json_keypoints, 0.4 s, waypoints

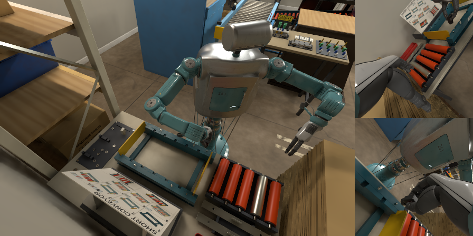R 413 -159 169, 13 23 -97, -85 52 0, 14, tips 15 31 124, 21 60 125, 4 60 125. L 480 241 247, 0 0 -100, -71 71 0, 96, tips 15 12 123, 21 -106 124, 4 -106 125. Base. Camera 903 -332 941, -65 2 -76, 2 100 1
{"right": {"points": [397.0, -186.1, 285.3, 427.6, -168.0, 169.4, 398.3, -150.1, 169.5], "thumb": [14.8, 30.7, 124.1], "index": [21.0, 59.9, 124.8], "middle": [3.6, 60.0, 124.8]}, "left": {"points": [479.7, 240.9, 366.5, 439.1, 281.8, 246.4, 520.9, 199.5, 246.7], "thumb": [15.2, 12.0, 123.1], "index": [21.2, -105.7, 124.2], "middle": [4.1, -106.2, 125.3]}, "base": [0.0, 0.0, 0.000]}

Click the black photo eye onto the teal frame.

{"right": {"points": [397.6, -172.0, 242.8, 421.7, -149.1, 127.0, 404.3, -139.2, 127.1], "thumb": [17.3, 53.8, 116.0], "index": [19.8, 46.5, 119.9], "middle": [4.2, 53.0, 122.0]}, "left": {"points": [479.6, 241.1, 366.4, 439.0, 281.9, 246.2, 520.8, 199.6, 246.7]}, "base": [-0.1, -0.1, 0.000]}
